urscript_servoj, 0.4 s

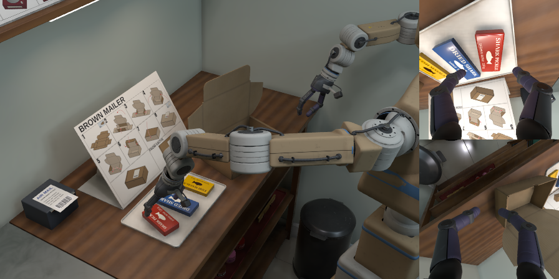R joints 94 26 -98 91 -56 2 77, 475 -86 140, 21 42 -88, 14 88 45, 34, tips 0 -25 146, 0 25 147. L joints 101 60 -126 68 -44 10 13, 497 553 84, 38 0 -93, 1 100 0, 89, tips 0 53 146, 0 -53 147. Torso joints 558. Base. Camera -350 1149 1058, 59 -55 -58, -68 -73 0
servoj([1.6380, 0.4472, -1.7067, 1.5882, -0.9713, 0.0272, 1.3490]) # right
rq_move(187) # right
set_thumb([0.000, -0.025, 0.146]) # right
set_index([0.000, 0.025, 0.147]) # right
servoj([1.7705, 1.0477, -2.2061, 1.1838, -0.7713, 0.1807, 0.2348]) # left
rq_move(75) # left
set_thumb([0.000, 0.053, 0.146]) # left
set_index([0.000, -0.053, 0.147]) # left
set_torso([0.558])
set_base([0.000, 0.000, 0.0000])

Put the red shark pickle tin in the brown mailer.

servoj([1.6365, 0.4476, -1.7075, 1.5877, -0.9702, 0.0266, 1.3478]) # right
rq_move(186) # right
set_thumb([0.000, -0.026, 0.146]) # right
servoj([1.6718, 1.0551, -2.1132, 1.1282, -0.7708, 0.1756, 0.1785]) # left
set_index([0.000, -0.053, 0.146]) # left
set_torso([0.559])
